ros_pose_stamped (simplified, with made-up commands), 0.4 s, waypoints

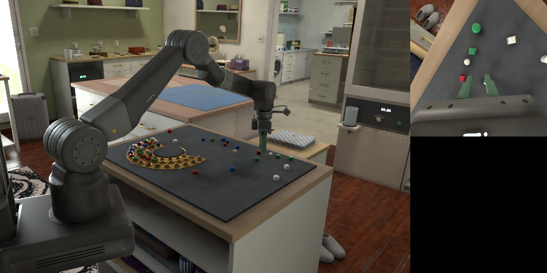R 742 198 57, 5 -3 -100, -43 -90 1, 28. Base. Camera 40 -846 533, 38 86 -33, 92 -39 2
pose: {position: {x: 0.7423, y: 0.1984, z: 0.0573}, orientation: {x: 0.975, y: -0.219, z: 0.026, w: 0.008}}
gripper: {position: 0.0282}
base: {forward: 0.0000, left: 0.0000, turn_left: 0.000}

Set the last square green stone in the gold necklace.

pose: {position: {x: 0.8067, y: 0.1793, z: 0.0468}, orientation: {x: 0.953, y: -0.300, z: 0.033, w: 0.013}}
base: {forward: 0.0001, left: -0.0001, turn_left: 0.000}
